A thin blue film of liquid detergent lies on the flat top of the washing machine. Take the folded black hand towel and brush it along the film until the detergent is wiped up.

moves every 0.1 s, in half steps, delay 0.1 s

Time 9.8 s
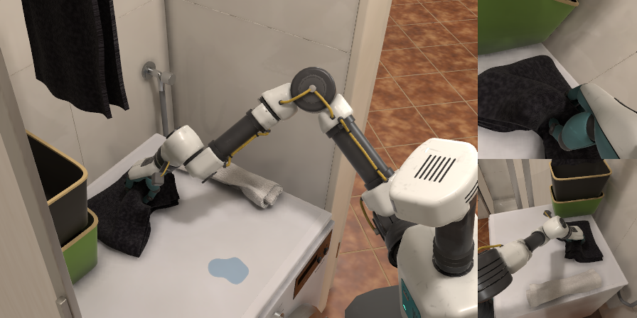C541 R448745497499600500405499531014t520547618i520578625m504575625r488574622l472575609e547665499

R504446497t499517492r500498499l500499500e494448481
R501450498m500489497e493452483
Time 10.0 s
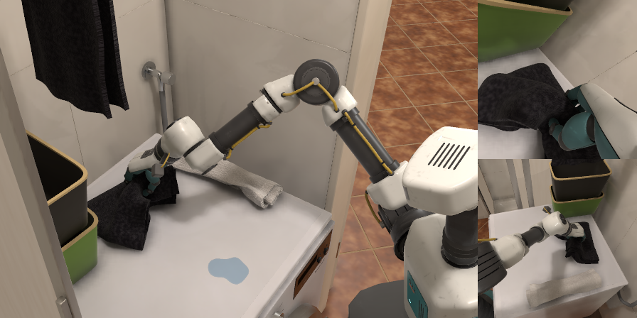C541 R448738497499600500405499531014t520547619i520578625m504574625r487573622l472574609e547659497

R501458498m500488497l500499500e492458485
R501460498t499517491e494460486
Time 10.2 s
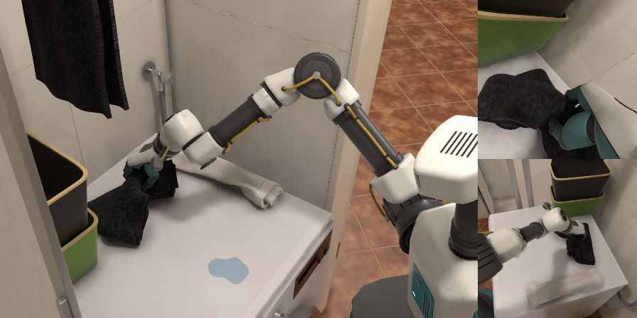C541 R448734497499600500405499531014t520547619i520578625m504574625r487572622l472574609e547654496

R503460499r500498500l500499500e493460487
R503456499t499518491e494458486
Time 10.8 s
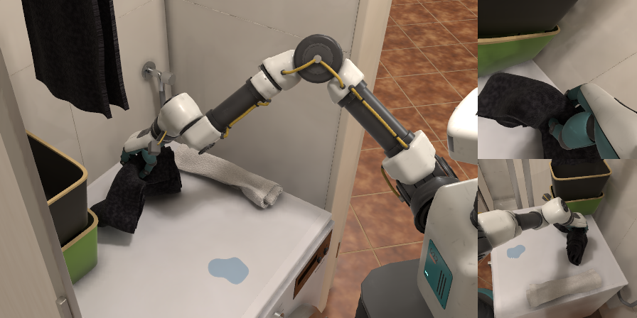C541 R448724497500600500405500531014t520547619i520578625m504574626r487572622l472573609e546641491

hold
hold
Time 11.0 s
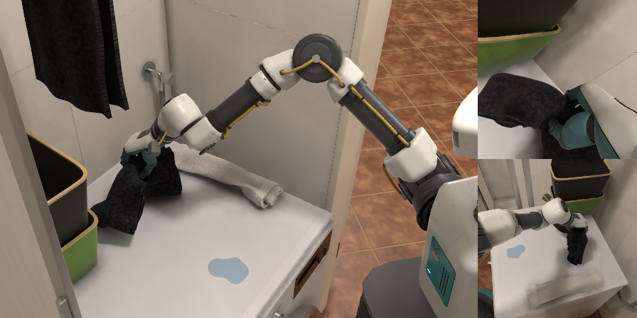C541 R448725497500600500405500531014t520547619i520578625m504574626r487572622l472572609e545640491

hold
hold
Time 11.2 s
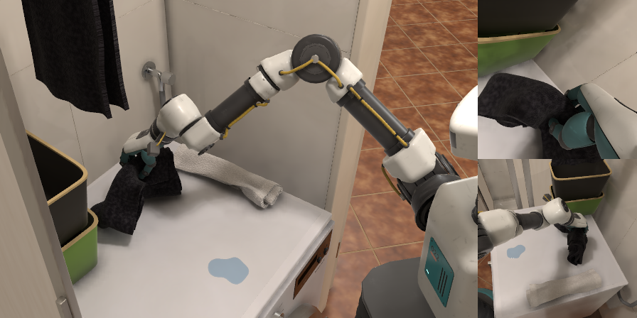C541 R447725497500600500405500531014t520547619i520578625m504574626r487572622l472572609e545640491

hold
hold
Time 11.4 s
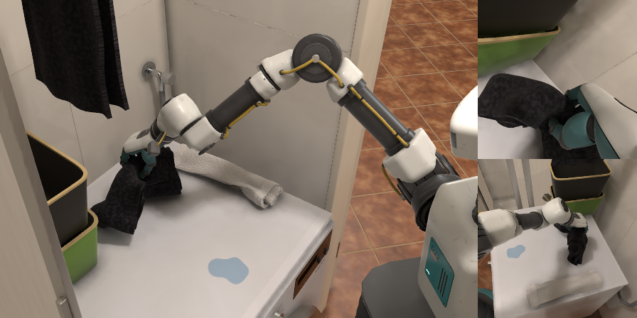C541 R447725497500600500405500531014t520547619i520578625m504574626r487572622l472572609e545640491

hold
hold
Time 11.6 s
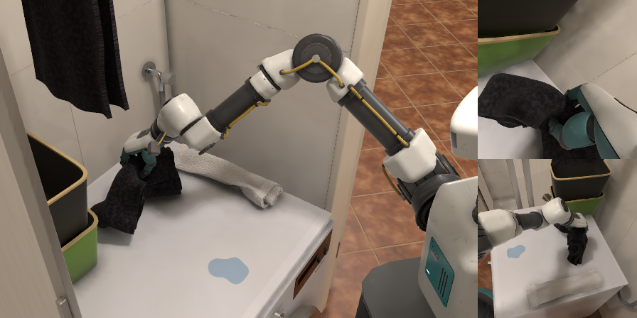C541 R447725497500600500405500531014t520547619i520578625m504574626r487572622l472572609e545640491

R504494497500500500500
hold
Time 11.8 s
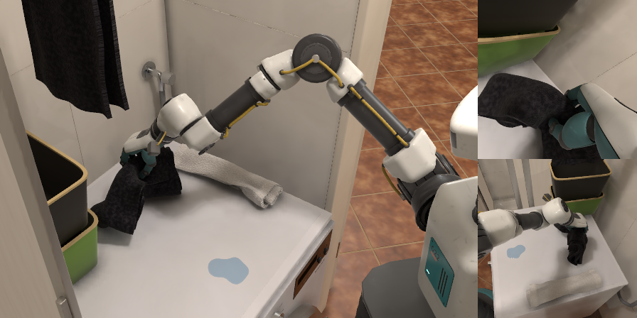C541 R447725497500600500405500531014t520547619i520578625m504574626r487572622l472572609e545640491

hold
R503494499
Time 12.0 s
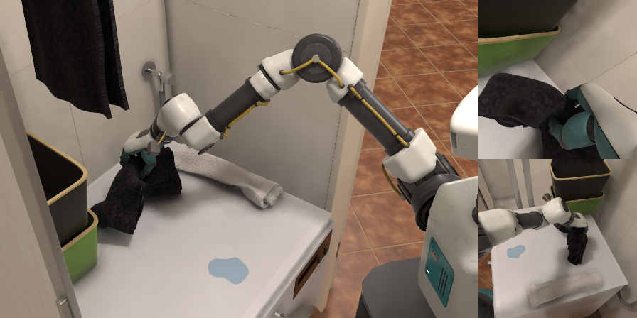C541 R447724497500600500405500531014t520547619i520578625m504574626r487572622l472572609e545640491

hold
R513494491500496500500
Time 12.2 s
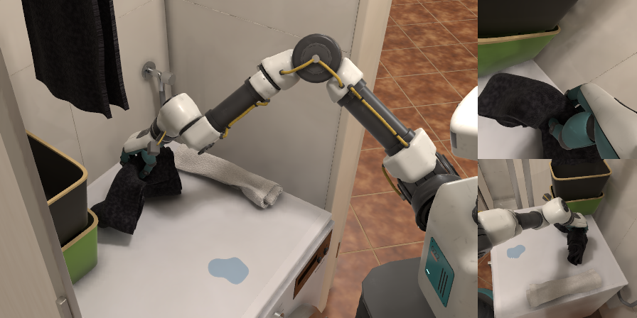C541 R447724497500600500405500531014t520547619i520578625m504574626r487572622l472572609e545640491

R531494475497488496500
R553492457496482496500
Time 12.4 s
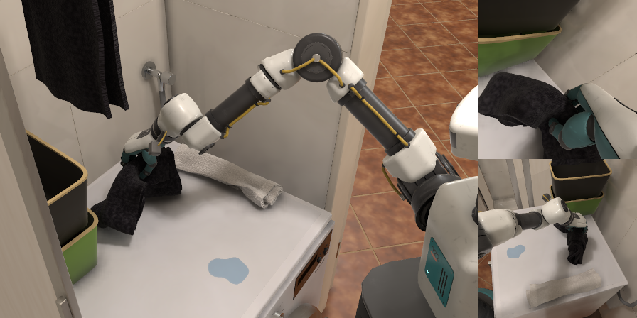C541 R449725496501600500404501530014t520547619i520578625m504574626r487572622l472572609e545640491

R569490443494480495500
R580492435493478496500
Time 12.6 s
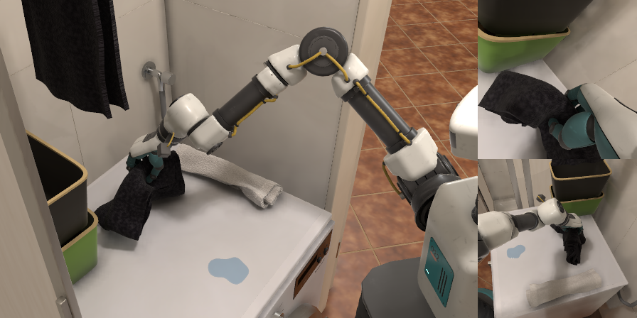C541 R454724491502600498403503523013t521547619i520578625m504574626r487572622l472572609e549638493

R584492432494478495500
R584494431494478495500
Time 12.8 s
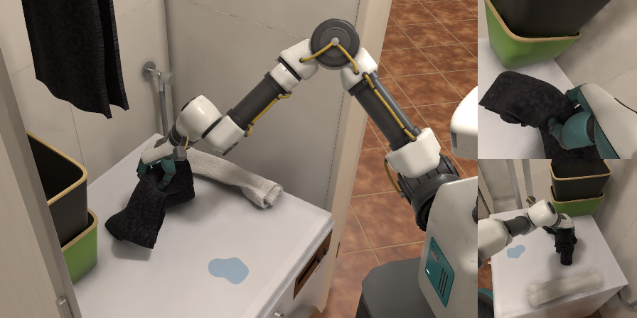C541 R462724485504600496401504516013t521547619i520578625m504573626r487571622l472572609e554637498

R583494430492478494500
R583494430492478494500i501481496m501488496
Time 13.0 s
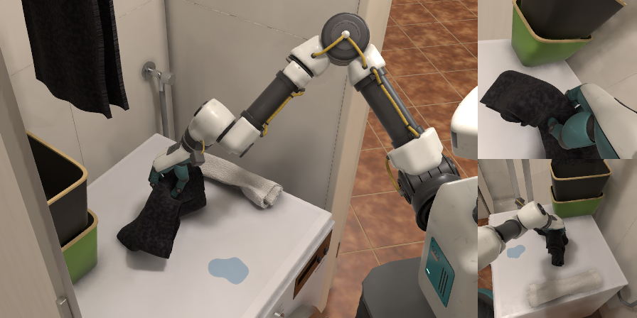C541 R470723478506600495401507508013t522547619i520577625m504573626r487571622l472572609e559636502

R582492432494478495500r500499500
R582492432494478495500
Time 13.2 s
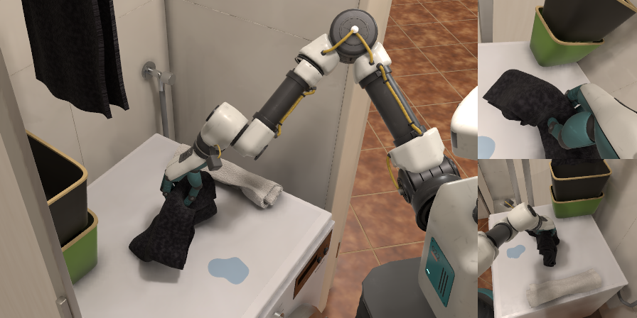C541 R478723471509599493400509501013t522547619i520577625m504573625r487571622l472572609e564636505

R582492432492478494500
R582496432492478494500t497519490
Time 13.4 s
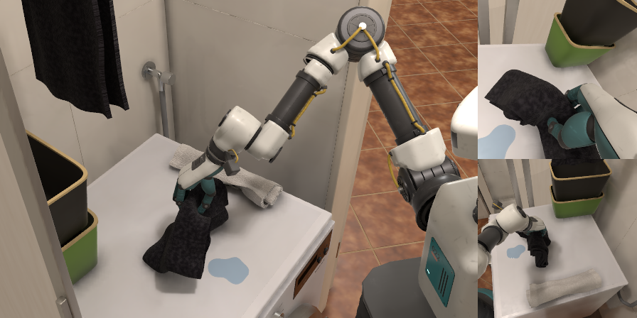C541 R486723464511599492401510493013t523547619i520577625m504572625r487571622l472572609e567636508

R582500432494478495500r500499500
R574520439496482496500
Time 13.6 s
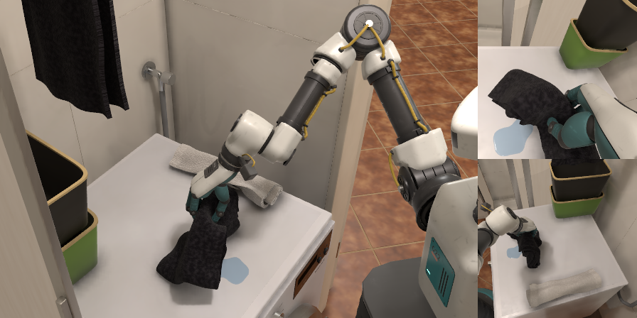C541 R494723458513599490402512486013t523547619i520577625m504572625r487570622l472572609e570636509

R563548451497490496500l500499500
R544576466
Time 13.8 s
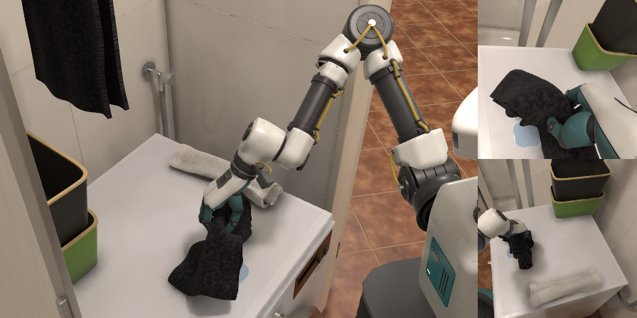C541 R501725452515598490403513480012t524547619i520577625m504572625r487570622l472572609e572636510

R527592482
R513588491
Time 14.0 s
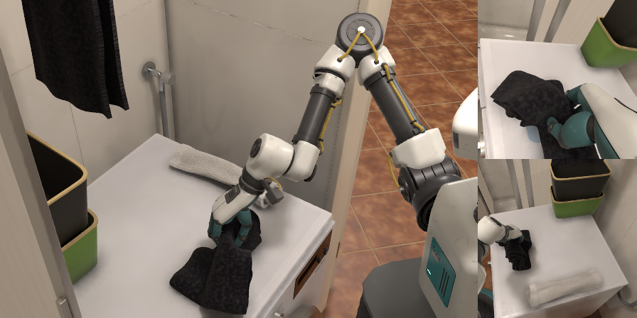C541 R505734449516598490403514479012t524547619i520577625m504572625r487570622l472572609e569643514

R509570496
R497540492
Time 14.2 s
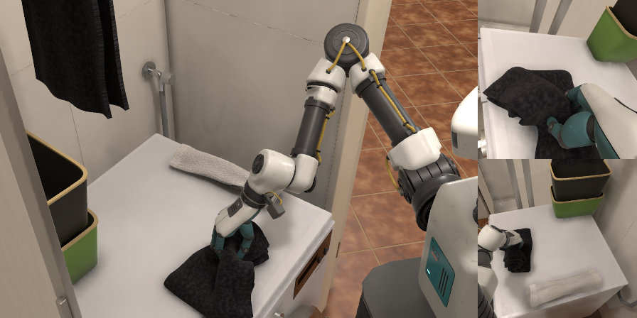C541 R506743449516598490403514479012t524547619i520577625m504572625r487570622l472571609e565650516

R481516484
R462504483m500489497
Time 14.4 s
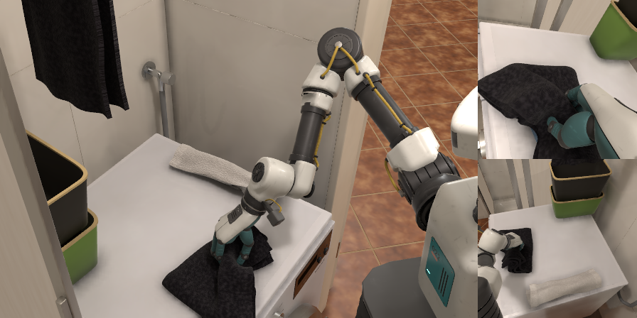C541 R506746448516598489403514479012t524548619i520577625m504572625r487570622l472571609e562653516

R444500492
R434498507
